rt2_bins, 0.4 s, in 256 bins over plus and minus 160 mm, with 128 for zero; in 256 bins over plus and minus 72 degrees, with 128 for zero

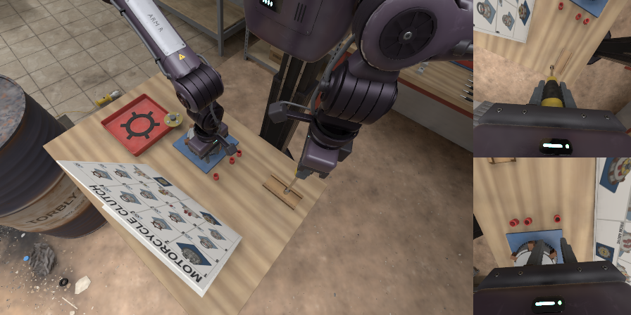R 401 1 949, -1 0 -100, 100 0 -1, 33. L 359 248 1142, -1 1 -100, -94 -34 0, 29. Base. Camera 611 255 1539, -38 -28 -88, -65 76 4

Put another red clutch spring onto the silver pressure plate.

0 139 150 89 128 128 128 179 128 128 128 128 128 128 254 128 128 128
